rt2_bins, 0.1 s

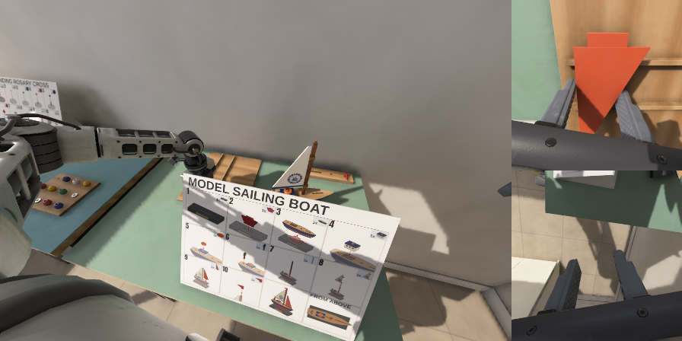R 343 -256 1174, 2 4 -100, 90 44 4, 40. L 440 337 855, 0 -1 -100, 99 -14 0, 47. Base. Head 19 44. Camera 118 27 1345, 68 24 -69, 33 -94 0

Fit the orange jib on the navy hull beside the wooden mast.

0 131 145 130 140 119 142 162 126 118 143 120 128 121 169 128 128 128 128 128
